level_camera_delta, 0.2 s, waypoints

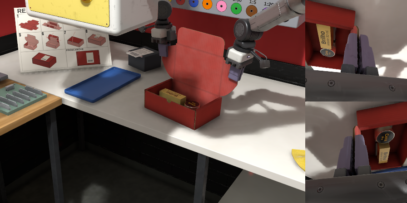R 302 528 1270, -13 99 7, -67 -3 -75, 2. L 62 528 1490, 8 99 -11, 67 3 74, 2. Camera 701, 1 45 89, 100 -3 0

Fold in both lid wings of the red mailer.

R493499493500521499498 L494500493500479500498
